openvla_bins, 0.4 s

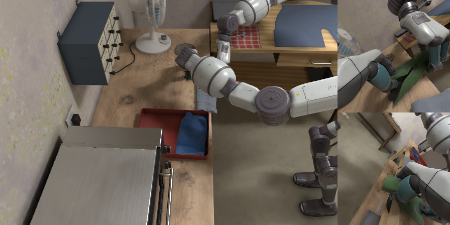R 257 -212 1588, -22 64 74, -9 74 -67, 10, tips 21 43 153, 30 73 155, 5 73 154. L 119 -229 1566, 6 49 87, -6 87 -49, 11, tips 20 -43 152, 30 -73 155, 6 -75 156. Base. Camera 1855, -4 -67 -74

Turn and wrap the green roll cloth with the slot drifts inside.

128 128 128 128 128 128 21 128 128 128 128 128 128 129 128 128 128 126 127 129 127 128 0 128 128 128 128 128 128 128 128 128 128 128 128
